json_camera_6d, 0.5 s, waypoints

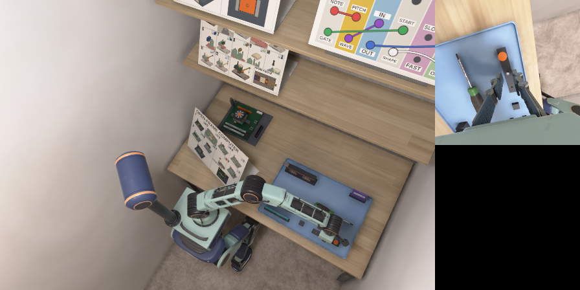R 522 435 1643, 19 41 89, -52 81 -26, 26. Base. Camera 1800, -19 -41 -89
{"arm": {"position": [0.522, 0.435, 1.643], "rotation": [0.832, 0.414, -0.369, -0.519, 0.815, -0.258], "gripper": 0.026}, "base": [0.000, 0.000, 0.000]}

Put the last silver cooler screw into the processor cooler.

{"arm": {"position": [0.525, 0.443, 1.662], "rotation": [0.832, 0.414, -0.368, -0.519, 0.815, -0.258], "gripper": 0.021}, "base": [0.000, 0.000, 0.000]}
